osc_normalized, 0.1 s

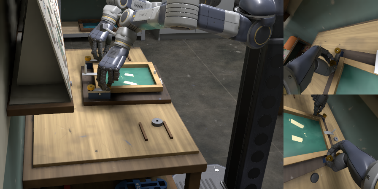R 513 -160 79, 0 0 -100, 72 70 -1, 16, tips 12 30 123, 25 59 124, 7 63 125, -10 40 58, -21 40 52. L 531 102 79, 0 0 -100, -72 -69 0, 15, tips 22 -30 124, 23 -62 125, 5 -59 124, -10 -41 58, -21 -40 53. Base. Camera 734 1411 727, -22 -86 -46, -97 22 5

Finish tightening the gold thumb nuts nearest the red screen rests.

[-0.002, -0.001, 0.001, 0.001, 0.001, -0.214, 0.98, 0.000, 0.000, 0.000, 0.000, 0.000, 0.000, 0.000, 0.000, 0.000, 0.000, 0.000, 0.000, 0.000, 0.000, 0.000, 0.000, -0.002, 0.001, -0.003, -0.005, -0.207, 0.99, 0.000, 0.000, 0.000, 0.000, 0.000, 0.000, 0.000, 0.000, 0.000, -0.006, -0.004, -0.009, 0.000, 0.000, 0.000, 0.000, 0.000, 0.000]
